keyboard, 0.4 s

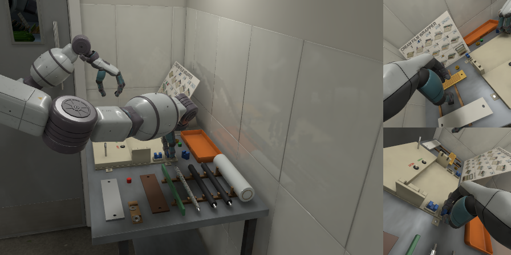R -53 636 1235, 4 100 -2, -28 3 96, 10, tips 22 43 153, 34 73 154, 9 73 154. L -363 506 1575, 0 100 0, -95 0 -30, 41, tips 21 -28 153, 33 -89 154, 9 -89 154. Base. Camera 1476, 2 39 92, 100 -5 0

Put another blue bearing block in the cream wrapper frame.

R> r1 thumb -3 -17 5 index 2 11 3 middle 1 8 3 L> x1
